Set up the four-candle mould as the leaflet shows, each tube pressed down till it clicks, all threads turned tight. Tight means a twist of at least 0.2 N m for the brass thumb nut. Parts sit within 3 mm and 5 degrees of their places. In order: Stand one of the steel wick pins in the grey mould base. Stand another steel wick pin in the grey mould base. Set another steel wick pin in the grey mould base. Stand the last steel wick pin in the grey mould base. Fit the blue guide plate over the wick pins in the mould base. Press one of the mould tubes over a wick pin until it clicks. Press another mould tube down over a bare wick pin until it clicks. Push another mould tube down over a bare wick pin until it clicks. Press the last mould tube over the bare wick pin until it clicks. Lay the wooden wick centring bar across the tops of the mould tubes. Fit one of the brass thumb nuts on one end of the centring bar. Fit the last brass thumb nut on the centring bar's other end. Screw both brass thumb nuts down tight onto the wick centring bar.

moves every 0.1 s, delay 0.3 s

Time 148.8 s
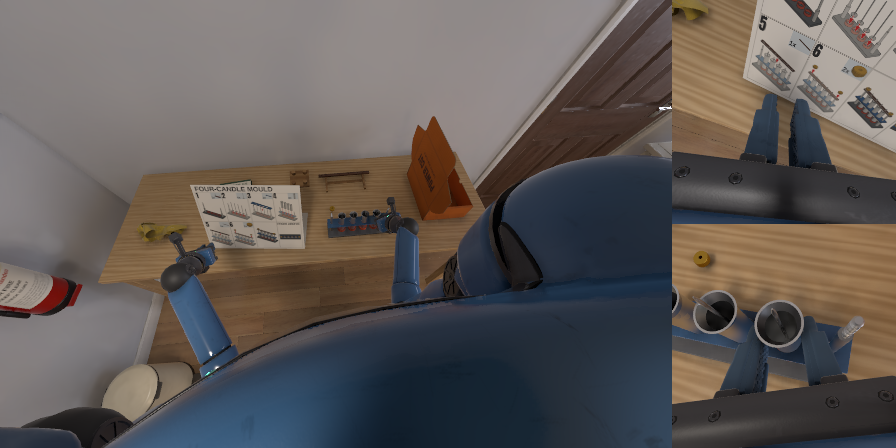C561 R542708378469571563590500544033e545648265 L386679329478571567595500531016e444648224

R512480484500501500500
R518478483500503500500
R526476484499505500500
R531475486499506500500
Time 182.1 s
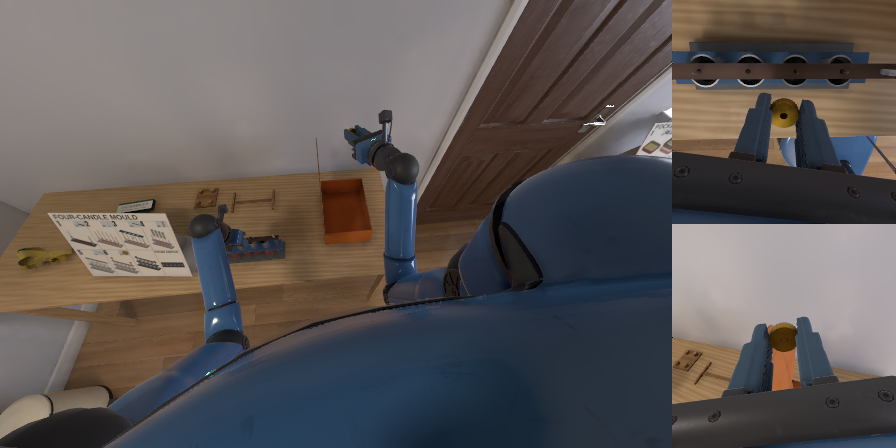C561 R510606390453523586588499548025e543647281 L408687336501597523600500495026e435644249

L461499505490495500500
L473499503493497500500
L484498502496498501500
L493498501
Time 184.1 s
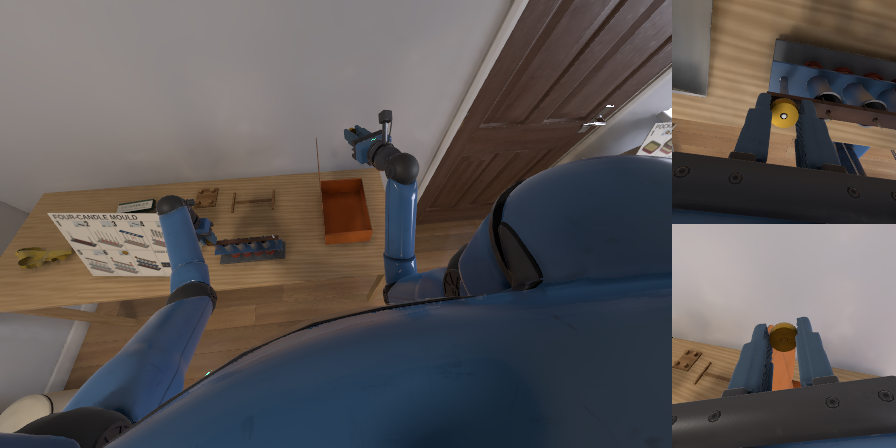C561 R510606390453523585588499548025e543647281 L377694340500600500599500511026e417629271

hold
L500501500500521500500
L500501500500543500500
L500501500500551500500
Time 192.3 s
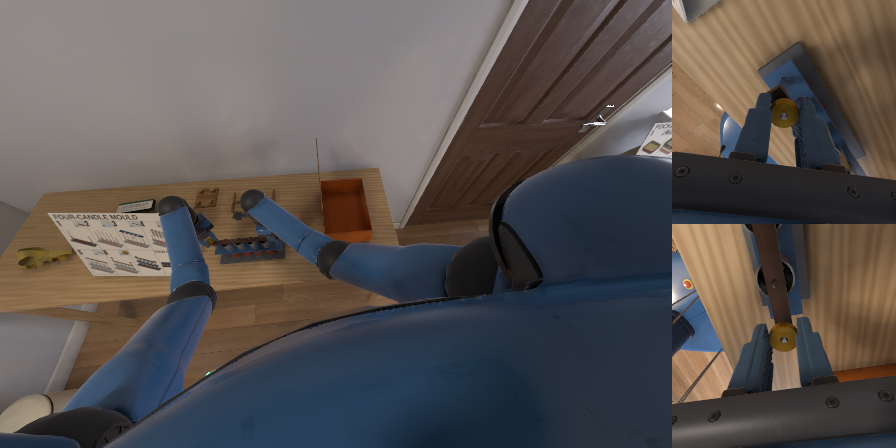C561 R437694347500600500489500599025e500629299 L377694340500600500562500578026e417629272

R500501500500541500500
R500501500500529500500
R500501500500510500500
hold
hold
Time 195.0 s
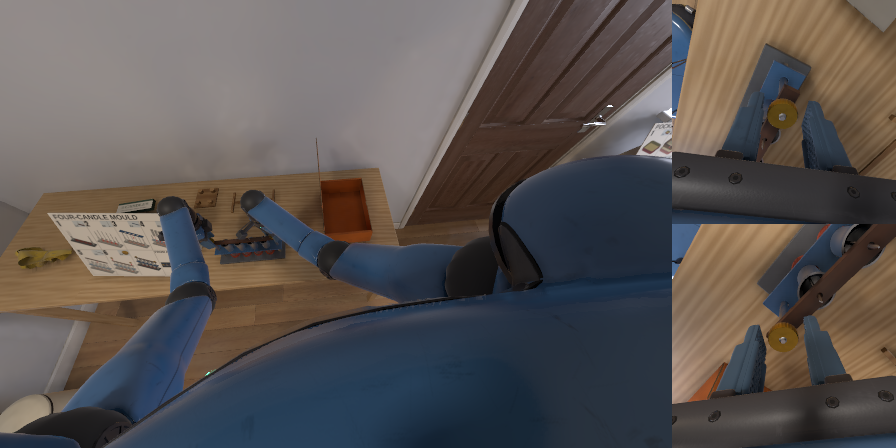C561 R437695347500600500410500543037e500629298 L377695340500600500455500589038e417629272

R501500500500447500500 L500500500500457500500
R500500500499447500500 L501500499500457500500
R500499500499447500500 L501499499500457500500
R500499499500447500500 L500499500500458500500
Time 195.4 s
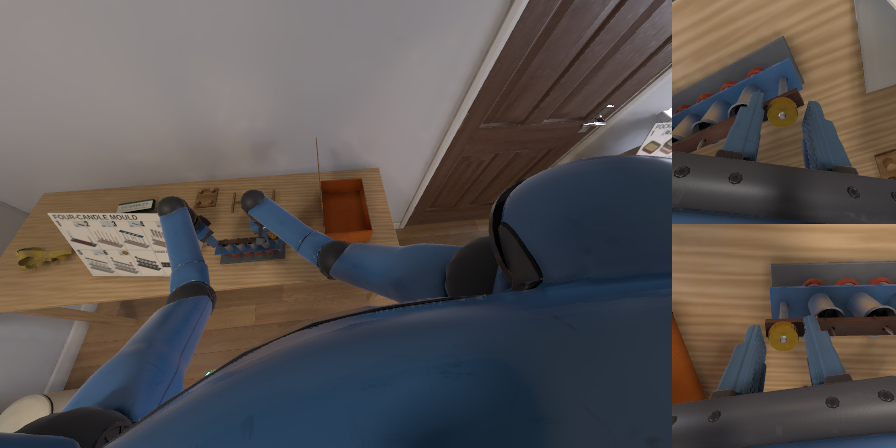C561 R437695347500600500407500464037e500629298 L377695340500600500410500543038e417629271

R500500499500447500500 L500500500499458500500
R500500500500447500500 L500500500499457500500
R500500500500447500500 L500499500500457500500
R500500500500447500500 L500499500500457500500
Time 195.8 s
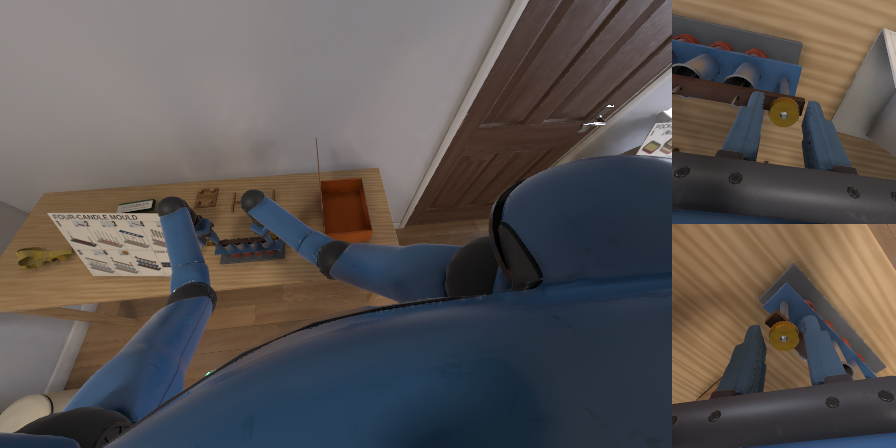C561 R437694347500600500462500407037e500629298 L377695340500600500402500480038e417630271

R500500500499447500500 L500500500500458500500
R500499500499447500500 L500500500500458500500
R500499500500447500500 L500500500500457500500
R500500499500447500500 L500499500500457500500
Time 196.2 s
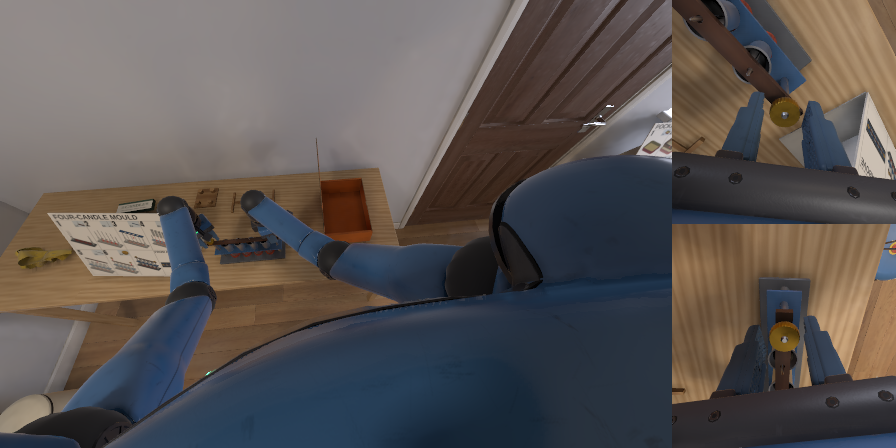C561 R437695347500600500541500409037e500629298 L377695340500600500435500424038e417629272

R501500499500447500500 L501499499500457500500
R501500500500448500500 L501500499500458500500
R500500500500449500500 L500500500500459500500
R500499500500465500500 L500500500500472500500
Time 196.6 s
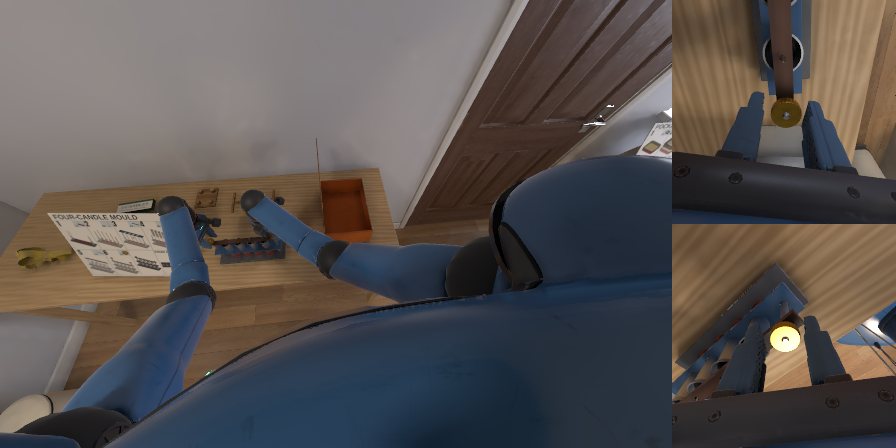C561 R437695347500600500594500467037e500629298 L377694340500600500495500400038e417629272

R500499500500486500500 L500500500500489500500
hold
R500500500500500500463 L500499500500500500462
hold
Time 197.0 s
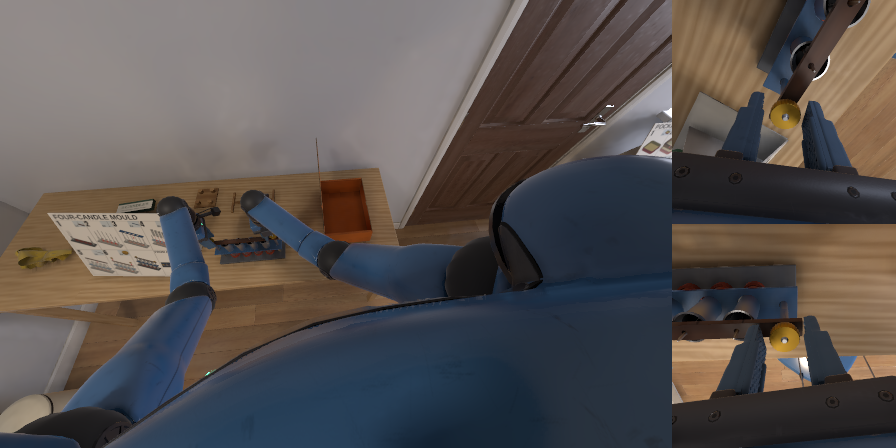C561 R437694347500600500596500527037e500629298 L377695340501600500543500410038e417629272

hold
hold
hold
hold
hold
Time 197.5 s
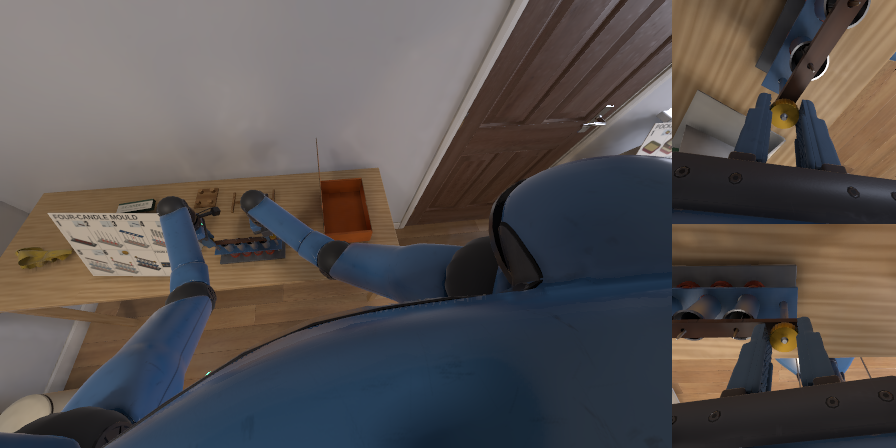C561 R437695347500600500596500528026e500629298 L377695340501600500543499410026e417629272

hold
R500500500500523500500 L500499501501519501500
R500500500500546500500 L500500501501538501500
R500500500500554500500 L500500501500544500500
R500500500500554500500 L500500501500544500500
R499500500501554500500 L500500501501544500500
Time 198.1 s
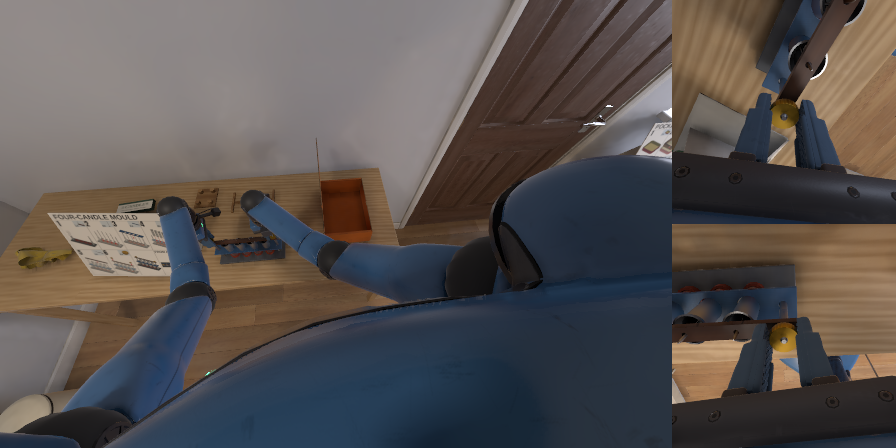C561 R437695347500600500599500514025e500629298 L377695340500600500533500405025e417629271

R499500500501554500500 L500500501501544500500
R499500500501554500500 L500500501500544500500
R499500500501554500500 L500500501500544500500
R499500500501554501500 L500500501501544499500
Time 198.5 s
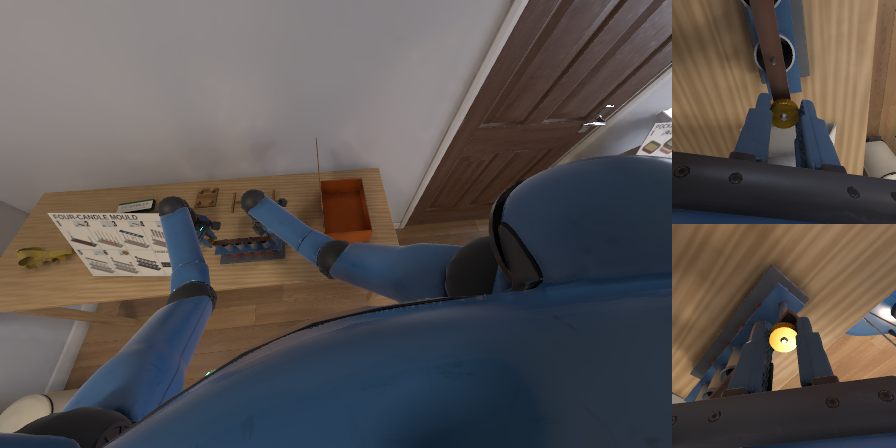C561 R437695347500600500577500437025e500628299 L377695340500600500467500406025e417629272

R499500500501554501500 L500500501500543499500
R499500500501554500500 L500500501500544500500
R499500500500554500500 L500500501501544500500
R499500500501554500500 L500500501501544500500
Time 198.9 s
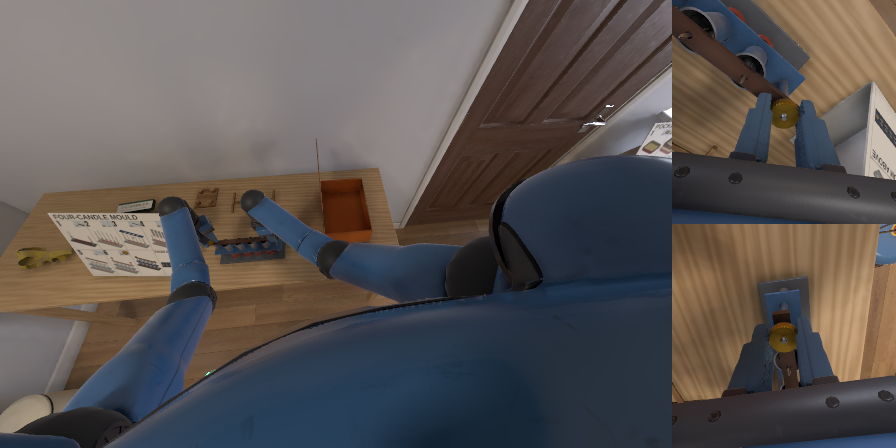C561 R437695347500600500506500400025e500629299 L377695340500600500415500447025e417629272

R499500500501554500500 L500500501500544500500
R499500500501554500500 L500500501500544500500
R499500500501554500500 L500500501500544499500
R499500500501554500500 L500500501500544499500
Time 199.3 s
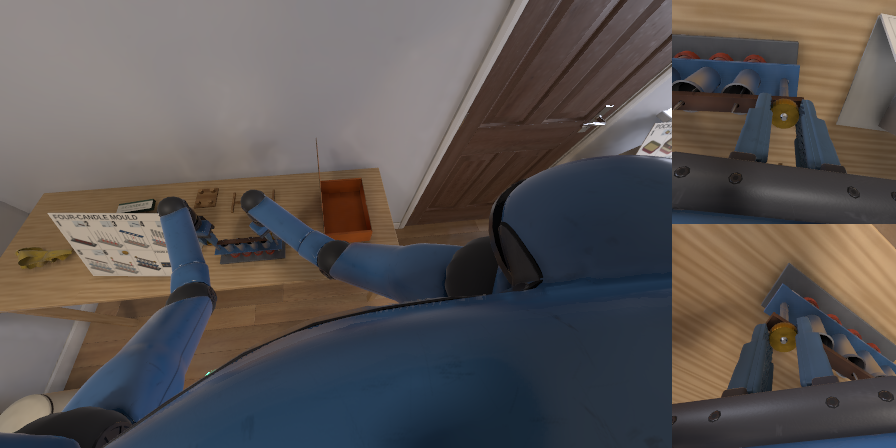C561 R437695347500600500431500428025e500629299 L377695340500600500401500510025e417629271

R500500500501554500500 L500500501501544500500
R500500500500554500500 L500500501501544500500
R500500500500554500500 L500500501500544500500
R500500500501554500500 L500500501500544500500
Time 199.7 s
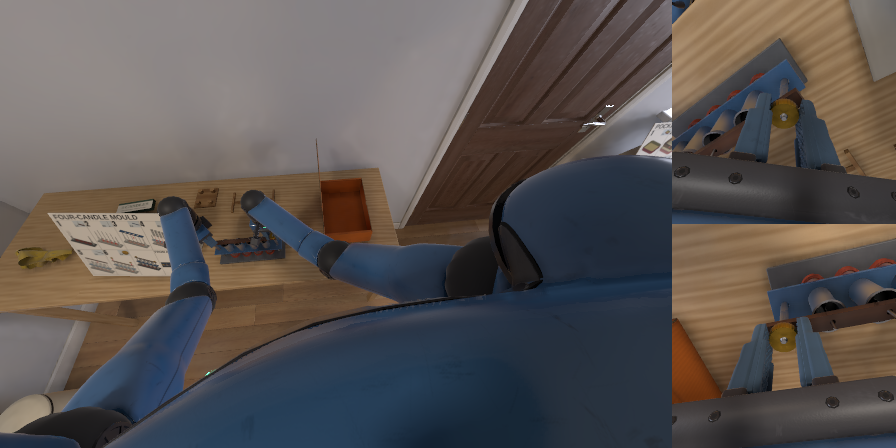C561 R437695347500600500400500502025e500629299 L377695340500600500429500570025e417629272

R500500500501554500500 L500500501501544499500
R500500500500554500500 L500500501500544499500
R500500500500554500500 L500500501500543500500
R500500500501554500500 L500500501501543500500
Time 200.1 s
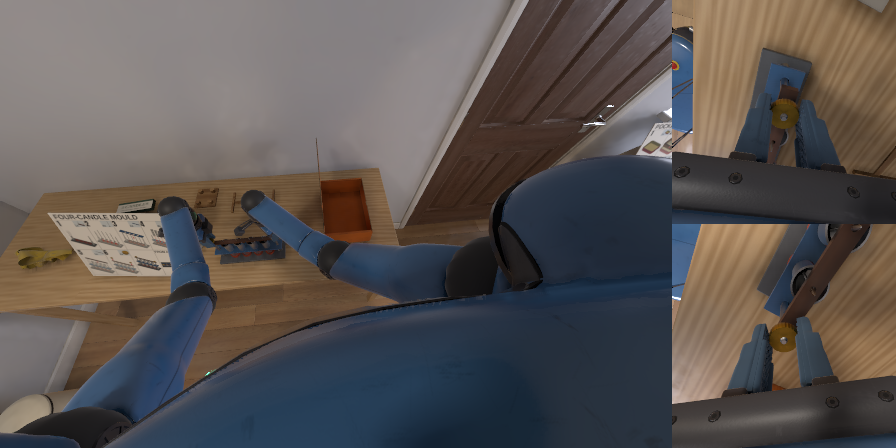C561 R437695347500600500434500575025e500629299 L377695340500600500488500599025e417629272

R500500500501551500500 L500500501501541500500
R500500500500531500500 L500500501501525500500
R500500500500511500500 L500500501501509500500
hold
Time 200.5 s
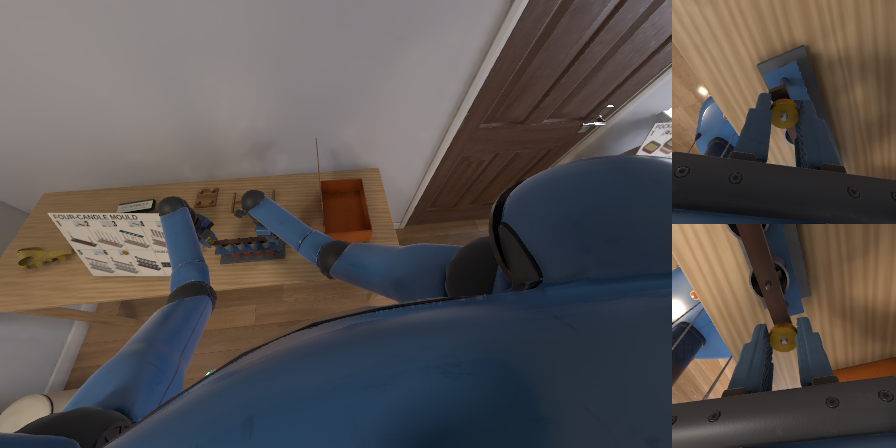C561 R437695347500600500511500599025e500629299 L377695340500600500552500585025e417629272

hold
R500500500500499500513 L500500501500499500513
hold
hold
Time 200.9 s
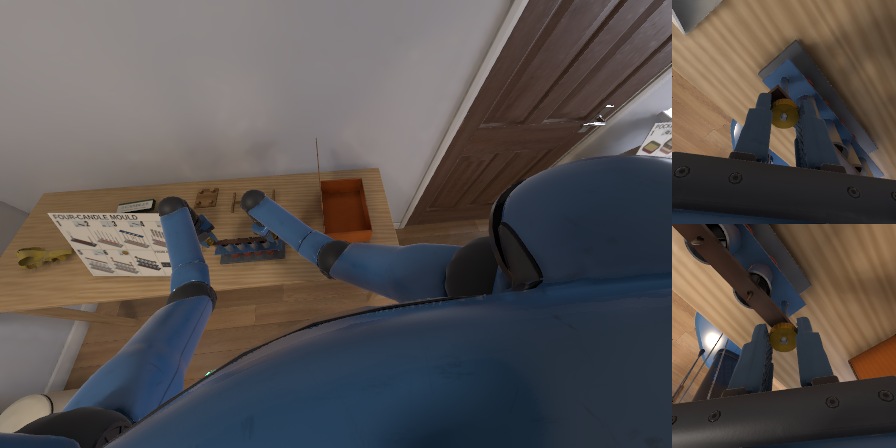C561 R437695347500600500538501592025e500629299 L377695340500600500570500571025e417629272

L500500501501500500500
hold
hold
R500499500501497500500 L500499499500496500500
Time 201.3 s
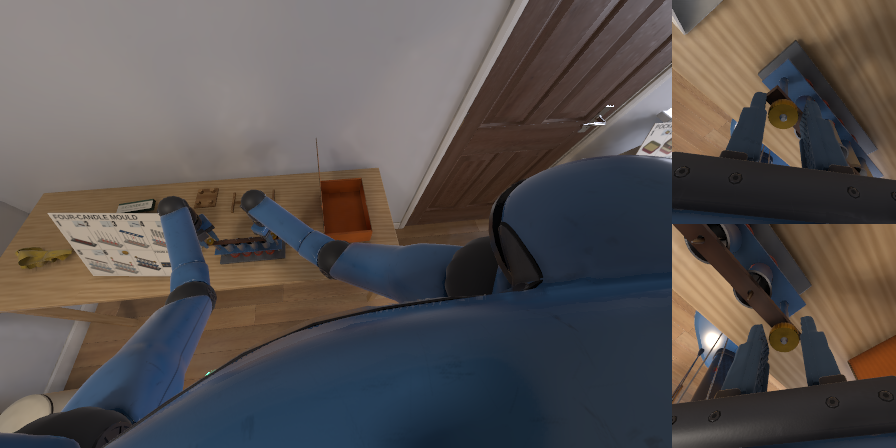C561 R437695347500600499537501593038e500629299 L377695340500600499570500571038e417629272

R500499500500478500500 L500500499500481500500
R500500499500457500500 L500500500500466500500
R500500500500449500500 L500500500500459500500
R500500500500447500500 L500499500500457500500
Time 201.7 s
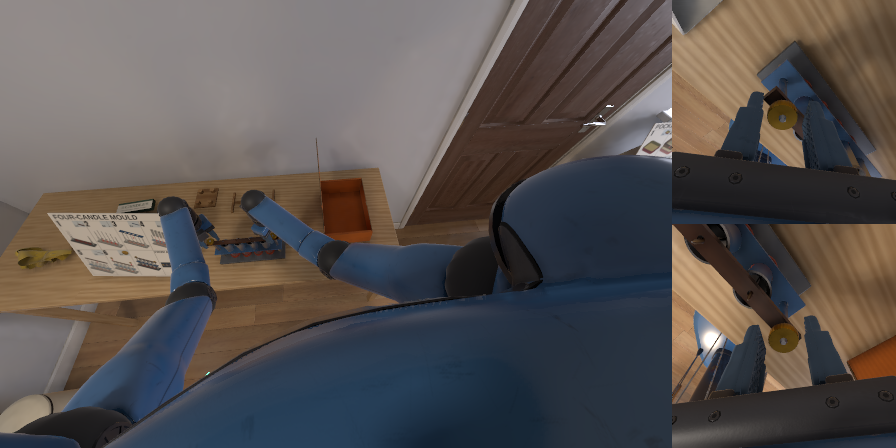C561 R437695347500600500536500593038e500629298 L377695340500600500569500573038e417629271

R500499500500447500500 L500499500500457500500
R501499500499447500500 L500499500500457500500
R501499500499447500500 L501500500500458500500
R500500500500447500500 L501500500500458500500
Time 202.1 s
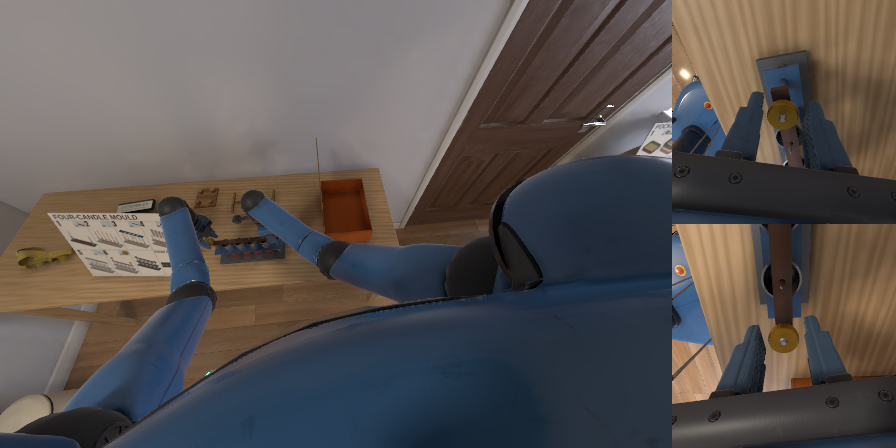C561 R437695347500600500465500594038e500629298 L377695340500600500517500599038e417629271

R500500499500447500500 L500500499499457500500
R500500499500447500500 L500499499499457500500
R500499500500447500500 L500499500500457500500
R500499500500447500500 L500499500500458500500
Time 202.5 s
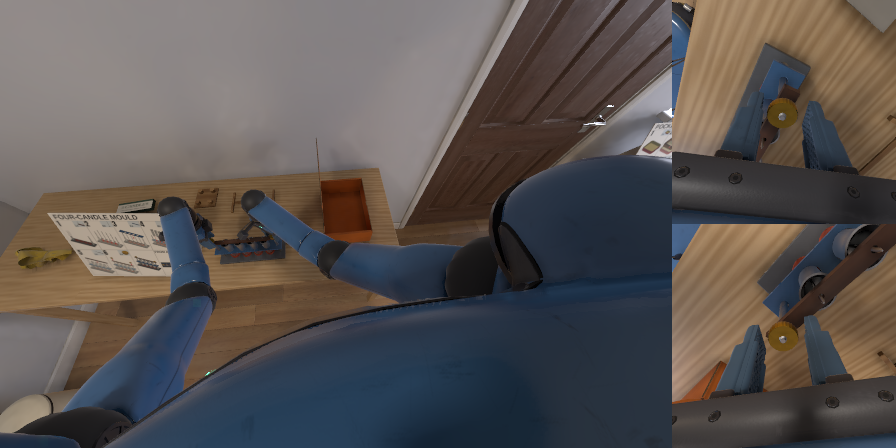C561 R437695347500600500408500539038e500629298 L377695340500600500454500589038e417629271

R500499500499447500500 L500500500500458500500
R500500500499447500500 L500500500500457500500
R500500500500447500500 L500500500500457500500
R501500500500447500500 L500499500500457500500
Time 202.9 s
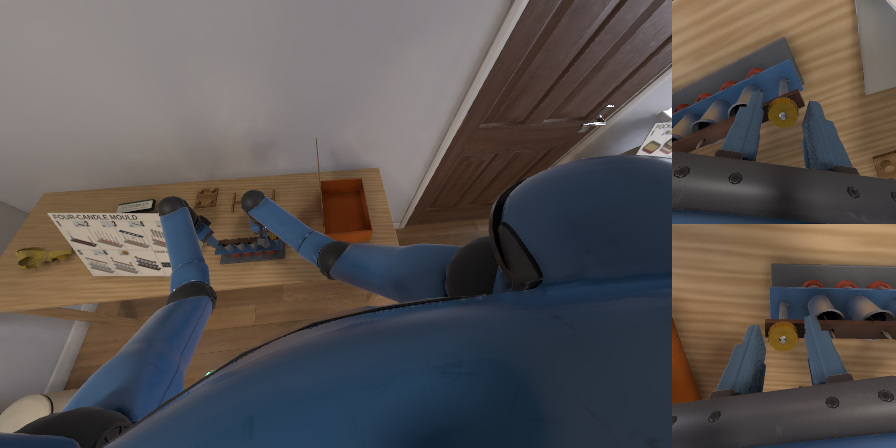C561 R437695347500600500408500460038e500629298 L377695340500600500409500542038e417629272

R500499499500447500500 L500499500500457500500
R500499500500447500500 L501499499500458500500
R500500500500447500500 L501499499500458500500
R500500500500447500500 L500500500500457500500
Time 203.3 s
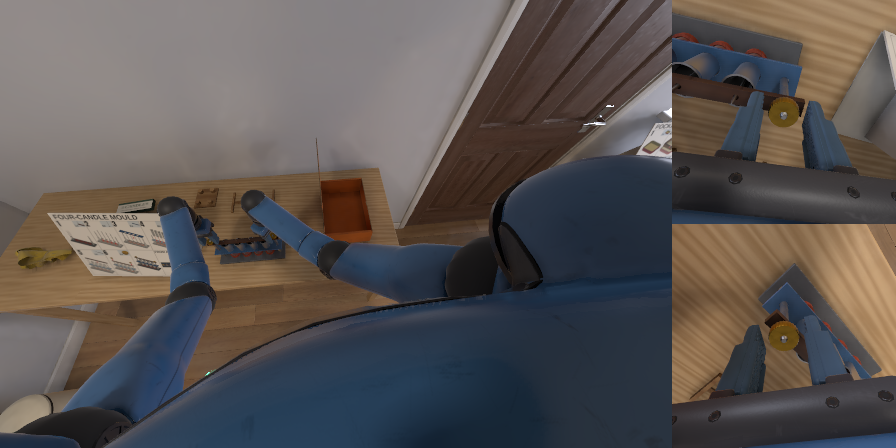C561 R437695347500600500466500406038e500629298 L377695340500600500402500478038e417629271

R500499499500447500500 L500500500500457500500
R500499500500447500500 L500500500500458500500
R501500500500447500500 L500499500500458500500
R501500500500447500500 L500499500500457500500
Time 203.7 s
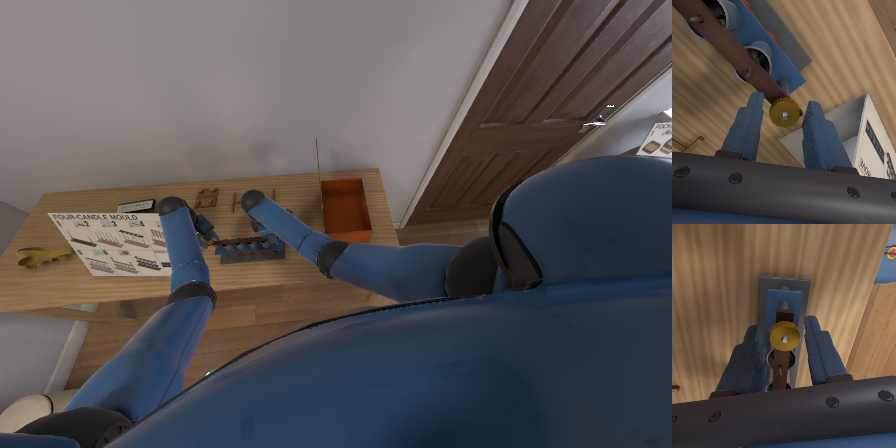C561 R437695347500600500545500411038e500629298 L377695340500600500436500423038e417629271

R500500500500447500500 L500499500500457500500
R500499500500451500500 L500500500500460500500
R500499500500470500500 L500500500500476500500
R500500499500490500500 L500500500500492500500
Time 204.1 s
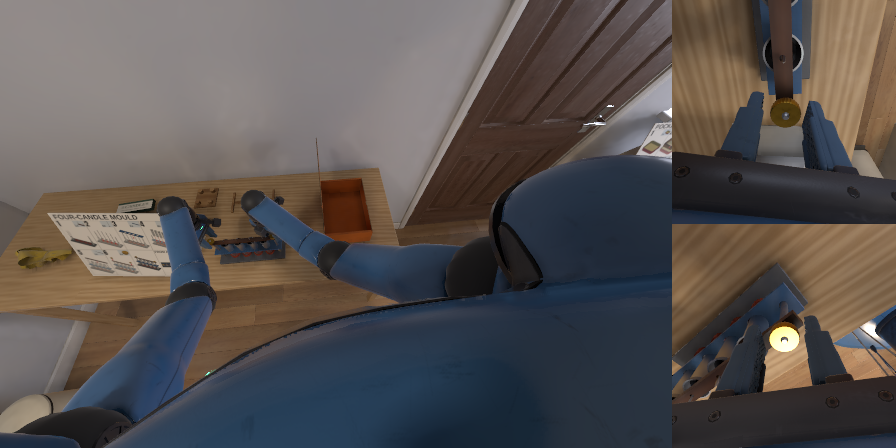C561 R437695347500600500596500471038e500629298 L377695340500600500496500400038e417629271

hold
R500500500500500500462 L501499499500500500462
hold
L500500500
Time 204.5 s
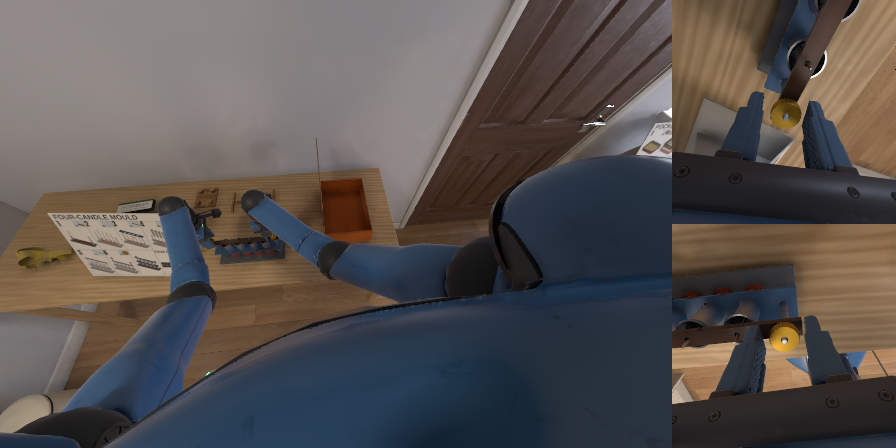C561 R437695347500600500598500518038e500629298 L377695340500600500534500406038e417629272

hold
hold
hold
hold
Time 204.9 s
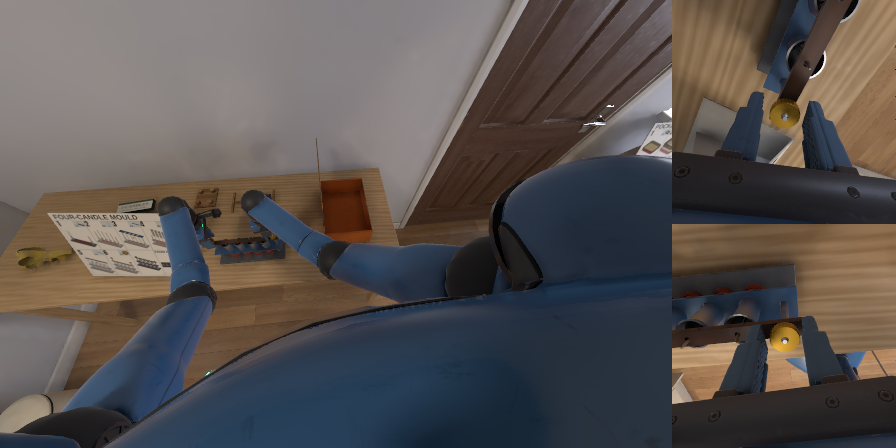C561 R437695347500600500598500518027e500629298 L377695340500600500534500406038e417629271

hold
R500499499500523500500 L500499501501518500500
R500499499500545500500 L500499501501537500500
R500499499500552500500 L500499501500543500500
R500499499500553500500 L500499501501543500500
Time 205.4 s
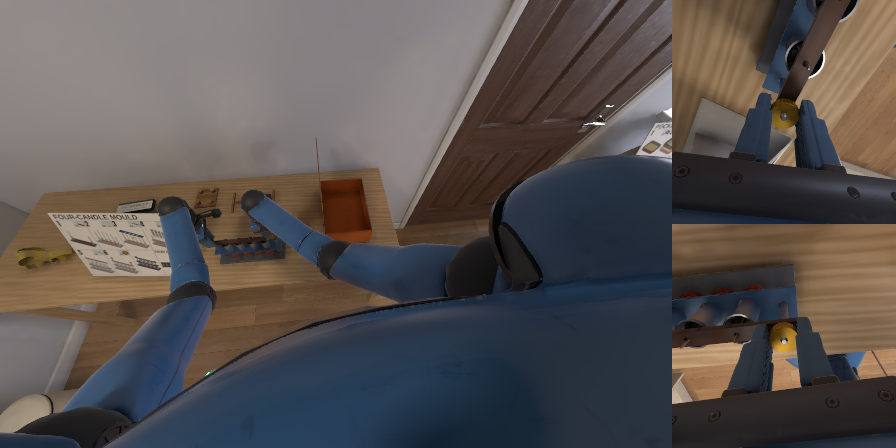C561 R437695347500600500599500513025e500629298 L377695340500600500530500405025e417629272

R499499500500553500500 L500499501501543500500
R499499500500553500500 L500499501501543500500
R499499500501553500500 L500499501501543500500
R499499500501554500500 L500499501500543500500
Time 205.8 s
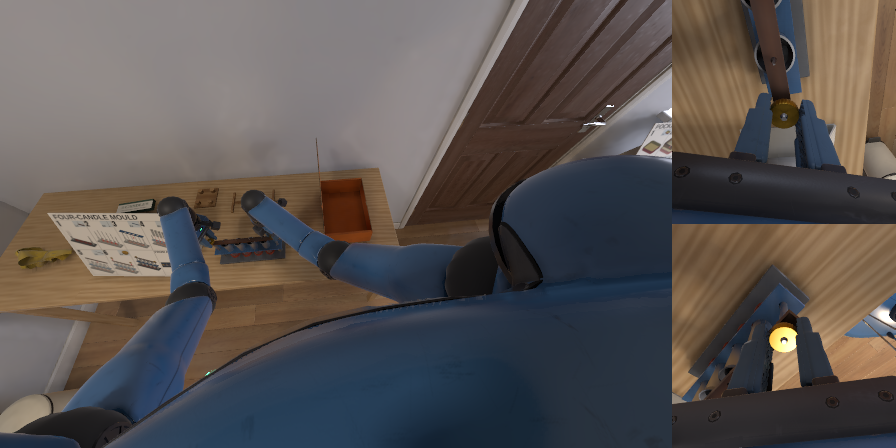C561 R437695347500600500579500439025e500629298 L377695340500600500467500405026e417629271

R499499500500554500500 L500499501500543500500
R499499500500553500500 L500499501501543500500
R499500500501553500500 L500500501501543500500
R499500500501553500500 L500500501500543500500
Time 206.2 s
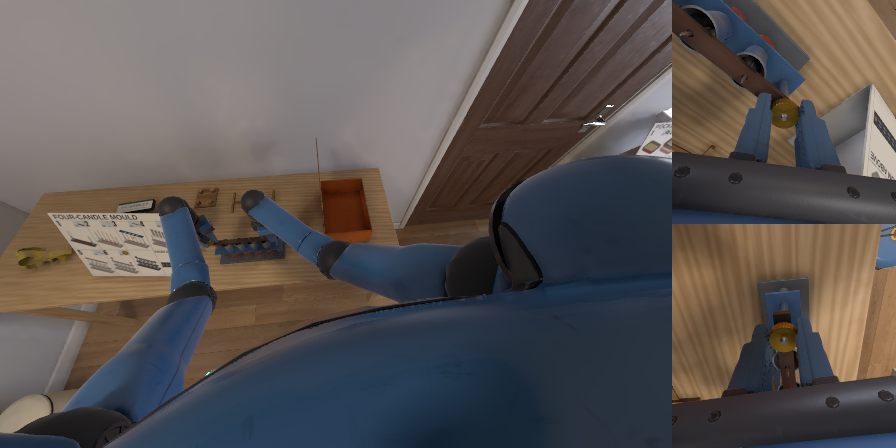C561 R437695347500600500510500400025e500629298 L377695340500600499417500445025e417629272

R499500500501553500500 L500500501500543499500
R499500500501553500500 L500500501500543499500
R499500501501553500500 L500500501501543500500
R499500501501553500500 L500500501501543500500
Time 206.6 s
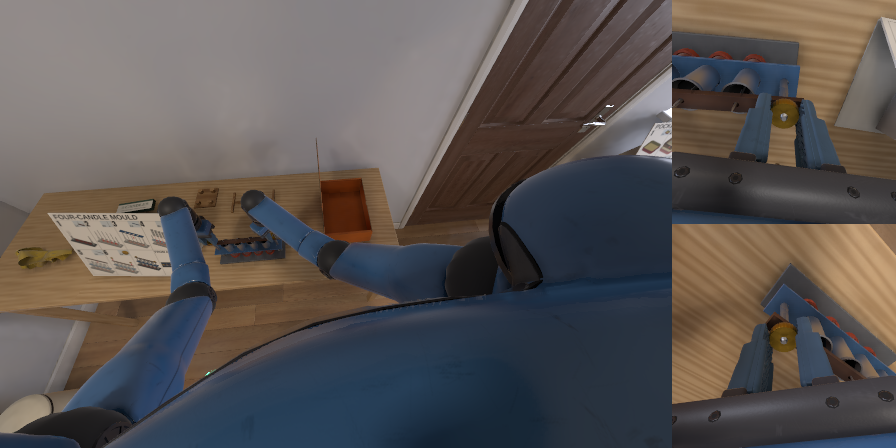C561 R437695347500600500434500425025e500629299 L377695340500600500400500508025e417629272

R499500501501553500500 L500500501500543500500
R500500501501553500500 L500500501500543500500
R500500501501553500500 L500500501500543500500
R500500501501553500500 L500500501500542500500
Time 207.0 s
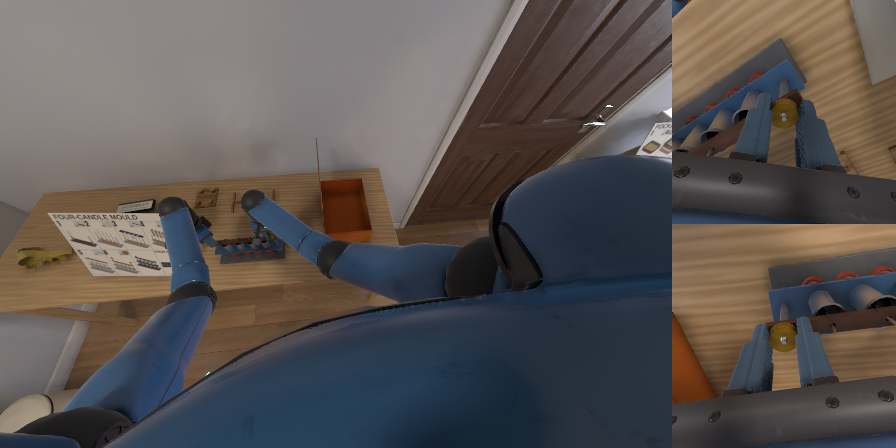C561 R437695347500600499400500496025e500629299 L377695340500600500426500567025e417629272

R500500500501554500500 L500500501500542499500
R500500500500553500500 L500500501500543499500
R500500500500553500500 L500500501500543500500
R500500500500553500500 L500500501500543500500
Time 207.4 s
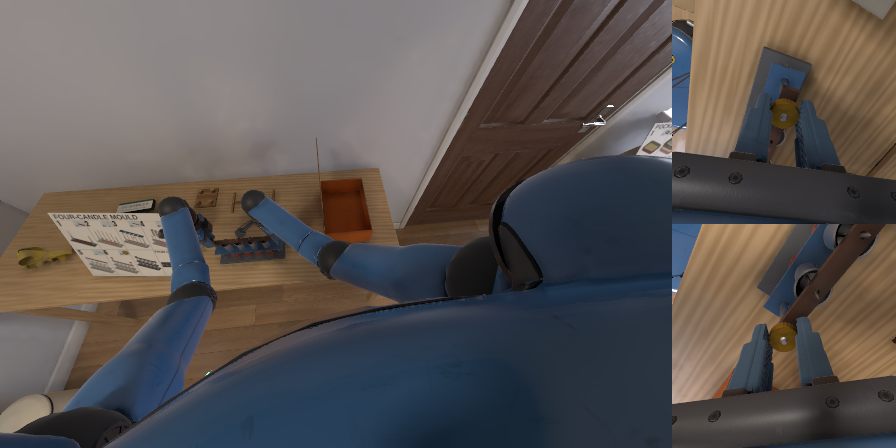C561 R437695347500600500428500569025e500629299 L377695340500600500482500598025e417629272

R500500500500553500500 L500500501501543500500
R500500500501549500500 L500500501501540500500
R500500500500531500500 L500500501500524500500
R500500500500511500500 L500500501500508500500
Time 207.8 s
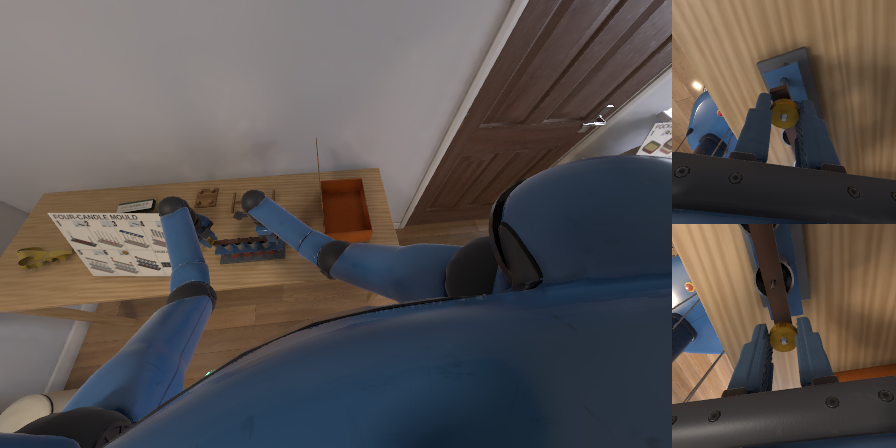C561 R437695347500600500501500600025e500629299 L377695340500600500546500589025e417629272

hold
hold
L500500500500500500500
hold
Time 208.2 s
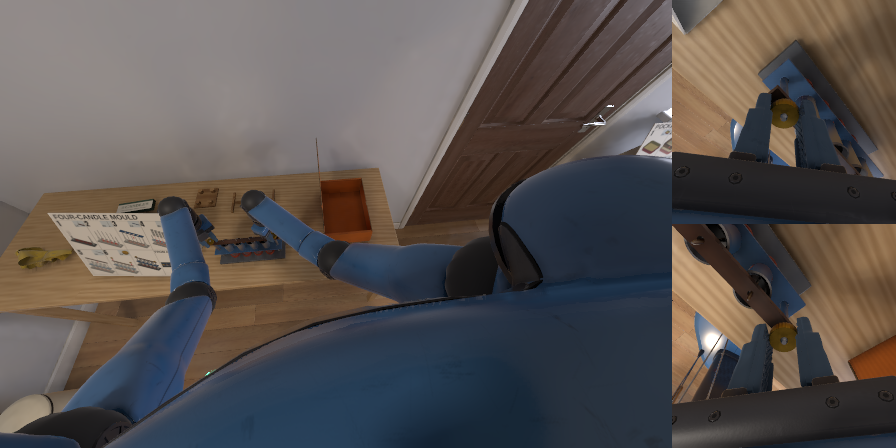C561 R437695347500600500538500593025e500629299 L377695340500600500570500571025e417629272

hold
hold
R500500500500500500513 L500500500500500500513
hold
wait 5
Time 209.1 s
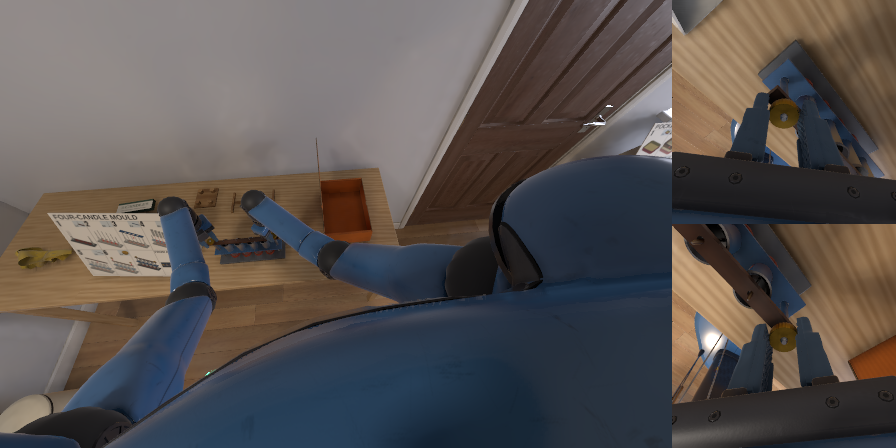C561 R437695347500600500538500593025e500629298 L377695340500600500571500571037e417629272

hold
R500499500500498500500 L500499500500498500500
R500499500500482500500 L500499500500485500500
R501499500500461500500 L500500501500468500500
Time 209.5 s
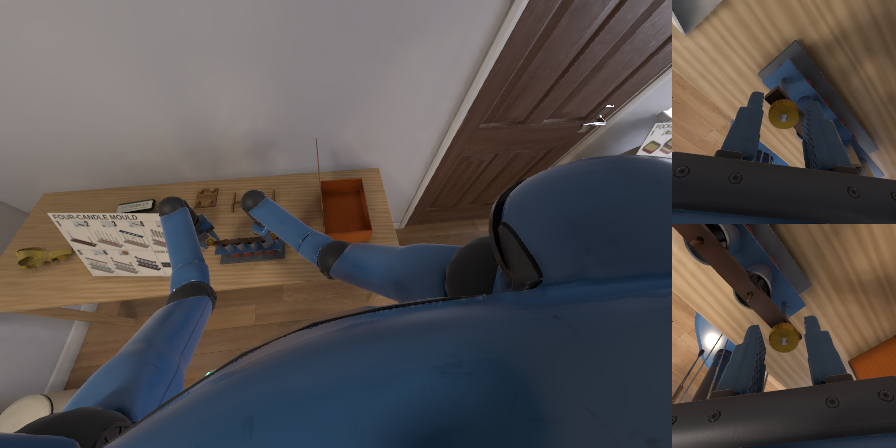C561 R437695347500600500538500593038e500629298 L377695340500600500570500571038e417629271

R501500499500449500500 L500500500500459500500
R500500499500447500500 L500499500500457500500
R500499500500447500500 L501499500500457500500
R500499500500447500500 L501499500500458500500
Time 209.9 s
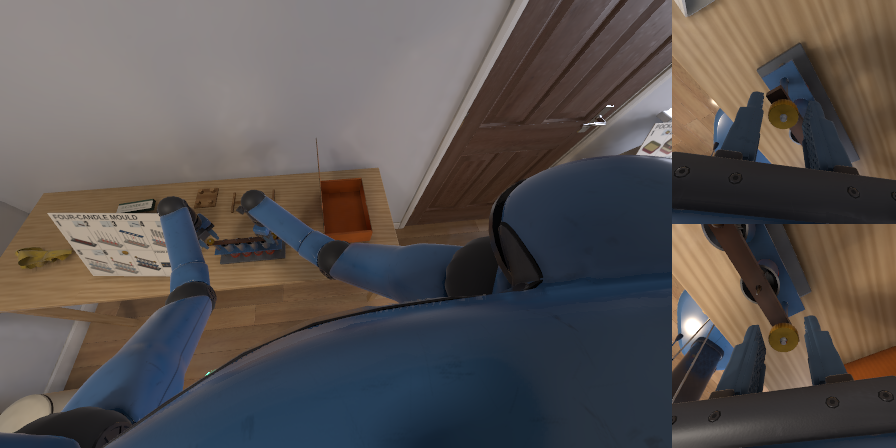C561 R437695347500600500509500600038e500629298 L377695340500600500551500586038e417629272

R500500500500447500500 L500500499500458500500
R500500500499447500500 L500500500500457500500
R500499500499447500500 L500500500500457500500
R500499500500447500500 L500499500500458500500
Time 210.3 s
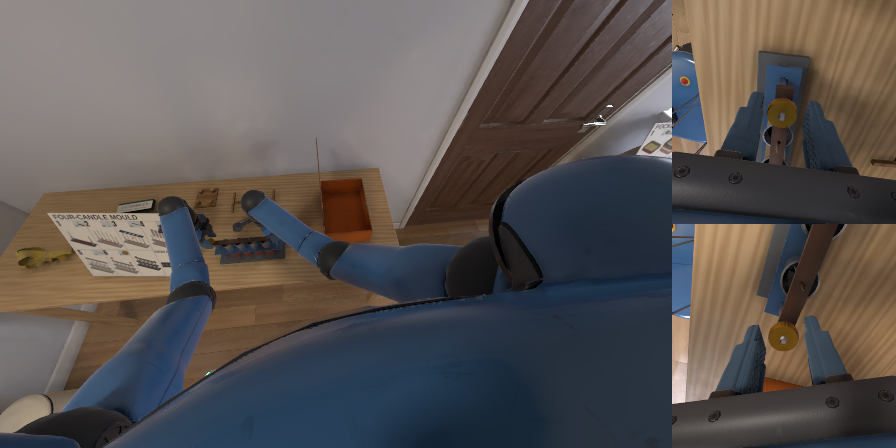C561 R437695347500600500434500575038e500629298 L377695340501600500488500599038e417629272

R500500500500447500500 L500499500499458500500
R500500499500448500500 L500500500499457500500
R500499500500448500500 L500500500500457500500
R501500500500447500500 L501499499500457500500
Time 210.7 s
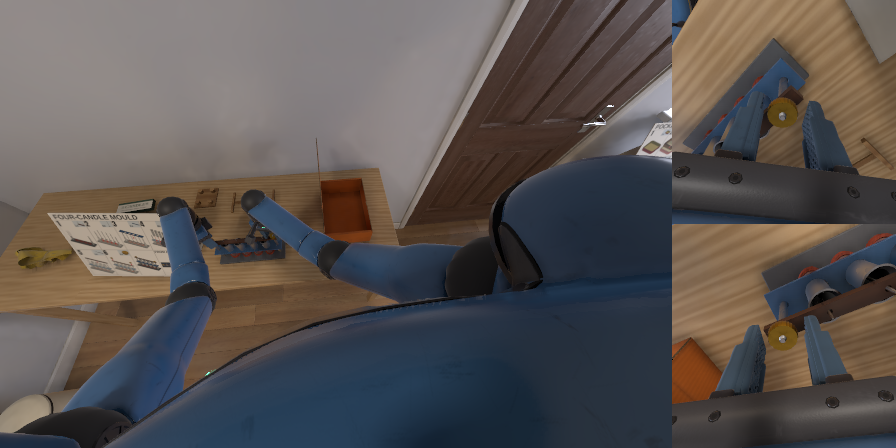C561 R437695347500600500400500503038e500629298 L377695340500600500430500571038e417629271

R501500500500447500500 L500499499500457500500
R500500499500447500500 L500500500500458500500
R500499500500447500500 L500500500500458500500
R500499500500447499500 L500499500500457500500
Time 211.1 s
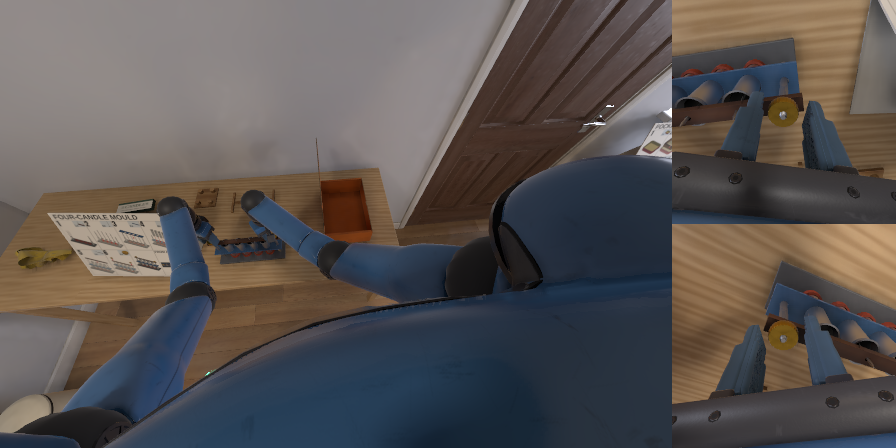C561 R437695347500600500428500430038e500629298 L377695340501600500401501514038e417629271

R500499500500447499500 L500499500500457500500
R500500500499447500500 L500500500500458500500
R500500500499447500500 L500500500499458500500
R500499500500447500500 L501499500499457500500
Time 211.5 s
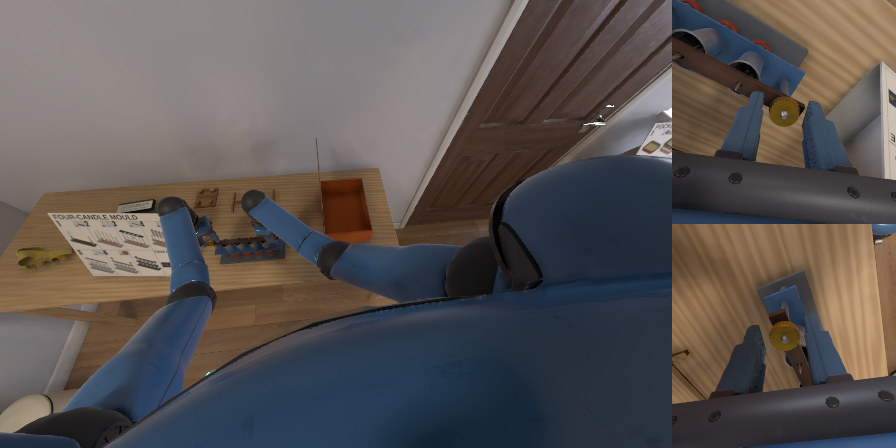C561 R437695347500600500501500400038e500629298 L377695340500600500413500450038e417629271

R500499499500447500500 L501499500500457500500
R501500499500447500500 L500500499500457500500
R500500500500447500500 L500499499500457500500
R500500500499448500500 L500499500500459500500
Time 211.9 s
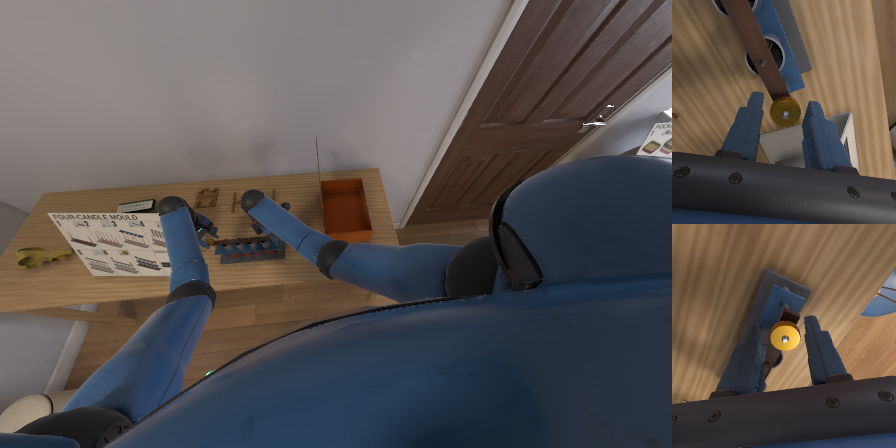C561 R437694347500600500574500432038e500628298 L377695341500600500461500408038e417629272

R500499500499465500500 L500500500500472500500
R500499500500487500500
hold
R501500499500500500462 L500499500500500500462
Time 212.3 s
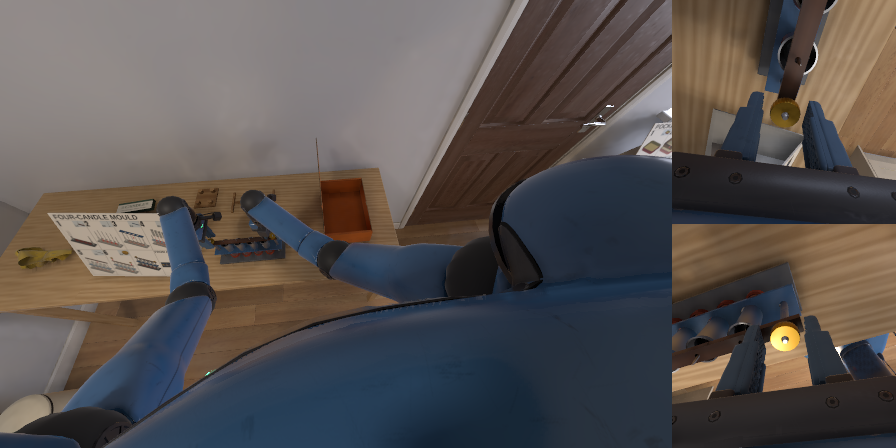C561 R437695347500600500600500506038e500628299 L377695340501600500525500403038e417629272

hold
R500500500
hold
L500500501
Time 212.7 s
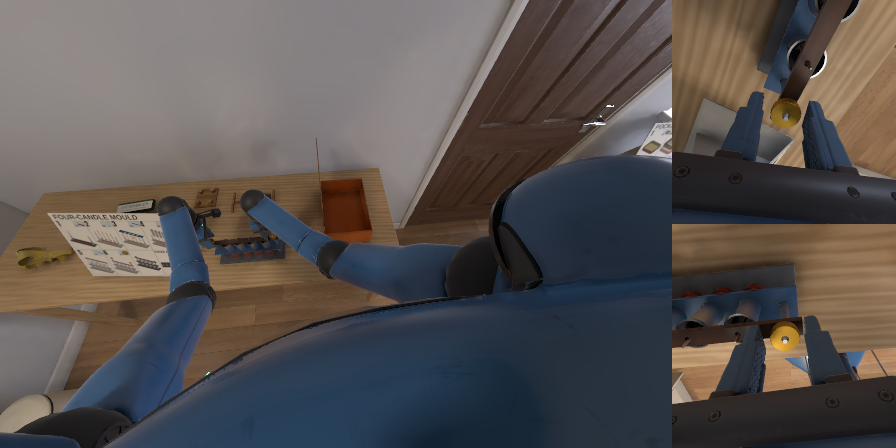C561 R437694347500600500598500518038e500629298 L377695340501600500534500406038e417629272

hold
hold
hold
R500500500500523500500 L500500501501518500500
R500500500501545500500 L500500501501537500500
